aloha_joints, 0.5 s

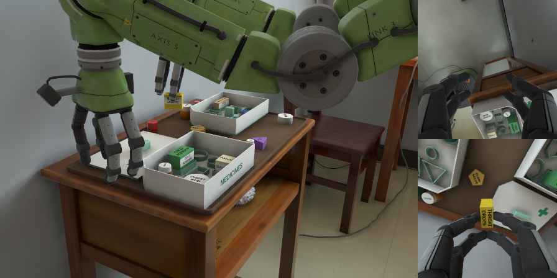R joints -15 18 30 63 137 126 36, 607 -53 129, 17 6 -98, -42 91 -2, 16, tips 18 -16 146, 18 16 146, -18 5 142, -18 -7 142. L joints 20 -17 64 67 119 149 -101, 449 333 130, 0 0 -100, 94 -34 0, 64, tips 18 40 147, 18 -40 147, -18 -40 146, -18 40 146. Torso joints 695. Base. Camera 30 767 405, 45 -81 -37, -87 -49 2
[0.354, -0.301, 1.109, 1.167, 2.081, 2.600, -1.760, 0.51, 0.018, 0.040, 0.147, 0.018, -0.040, 0.147, -0.018, -0.040, 0.146, -0.018, 0.040, 0.146, -0.260, 0.319, 0.521, 1.098, 2.386, 2.192, 0.625, 0.13, 0.018, -0.016, 0.146, 0.018, 0.016, 0.146, -0.018, 0.005, 0.142, -0.018, -0.007, 0.142, 0.695, 0.000, 0.000, 0.000]

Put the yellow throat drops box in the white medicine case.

[0.354, -0.299, 1.107, 1.167, 2.082, 2.599, -1.758, 0.51, 0.018, 0.040, 0.147, 0.018, -0.040, 0.147, -0.018, -0.040, 0.146, -0.018, 0.040, 0.146, -0.468, 0.071, 0.708, 1.237, 2.332, 2.342, 0.155, 0.01, 0.018, -0.003, 0.141, 0.018, -0.004, 0.138, -0.018, -0.003, 0.138, -0.018, 0.001, 0.139, 0.695, 0.000, 0.000, 0.000]
